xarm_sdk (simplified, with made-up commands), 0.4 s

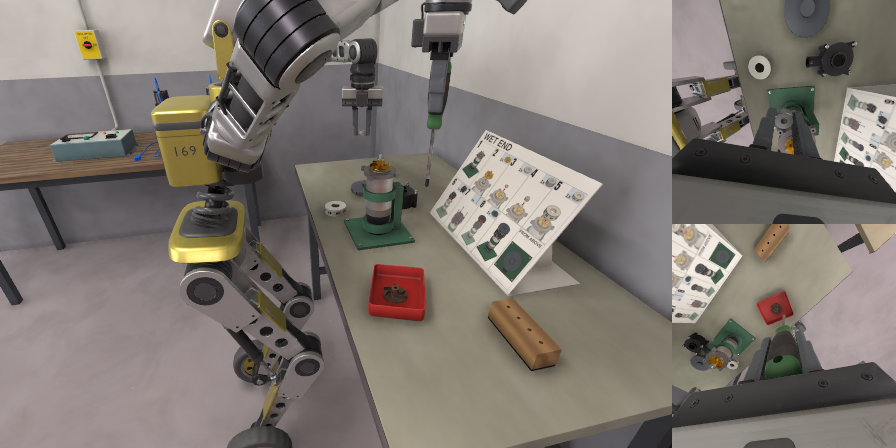R 374 -314 449, -1 0 -100, -50 -87 1, 32. L 370 158 280, 0 1 -100, 96 -27 0, 23. Base. Camera 118 -868 565, 14 86 -49, 98 -17 -2
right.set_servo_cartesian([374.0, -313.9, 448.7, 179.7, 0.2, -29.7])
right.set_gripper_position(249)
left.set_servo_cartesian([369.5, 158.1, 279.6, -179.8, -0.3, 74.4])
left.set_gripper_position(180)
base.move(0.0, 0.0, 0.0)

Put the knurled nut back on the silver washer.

right.set_servo_cartesian([373.9, -313.8, 449.2, 179.7, 0.2, -29.7])
right.set_gripper_position(175)
left.set_servo_cartesian([391.5, 58.4, 274.6, -180.3, 0.0, 74.9])
left.set_gripper_position(0)
